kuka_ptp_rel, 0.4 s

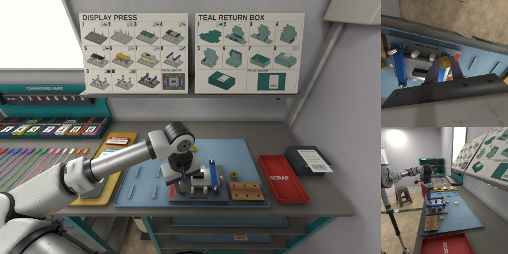R joints -76 92 78 140 79 96 89, 541 28 81, -1 0 -100, -43 90 0, 27. Torso joints 638. Base. Head 0 38. Camera 256 0 563, 79 0 -62, 0 -100 0

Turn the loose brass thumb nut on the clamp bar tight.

PTP_REL {A1 0.12, A2 -1.17, A3 -0.46, A4 0.13, A5 0.53, A6 1.10, A7 14.97}
GRIP(18.2)
